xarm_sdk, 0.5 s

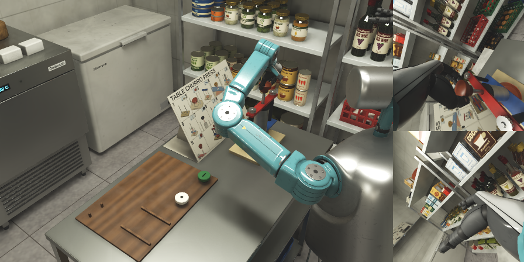R 499 -316 547, 86 50 3, 50 -86 -2, 96, tips 15 -12 123, 21 106 124, 4 106 125. L 592 64 304, 31 12 -94, -40 92 -2, 41, tips 15 -19 124, 24 -75 125, 7 -75 125. Base. Camera -437 817 991, 74 -33 -59, -41 -91 0
right.set_servo_cartesian([499.2, -316.3, 547.0, -33.5, -87.8, -116.4])
right.set_gripper_position(850)
right.move_thumb(15.0, -12.0, 123.1)
right.move_index(21.2, 105.6, 124.2)
right.move_middle(4.0, 106.3, 125.3)
left.set_servo_cartesian([592.0, 64.2, 304.1, -178.9, 19.2, -155.9])
left.set_gripper_position(361)
left.move_thumb(14.7, -19.1, 124.3)
left.move_index(24.3, -74.8, 125.4)
left.move_middle(7.3, -75.0, 125.4)
base.move(0.0, 0.0, 0.0)

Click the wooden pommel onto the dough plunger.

right.set_servo_cartesian([499.3, -316.1, 547.0, -33.3, -87.9, -116.6])
left.set_servo_cartesian([591.6, 65.1, 285.1, -179.3, 18.9, -156.0])
left.set_gripper_position(228)
left.move_thumb(19.0, -58.2, 110.2)
left.move_index(21.4, -52.8, 119.4)
left.move_middle(6.3, -54.5, 118.8)
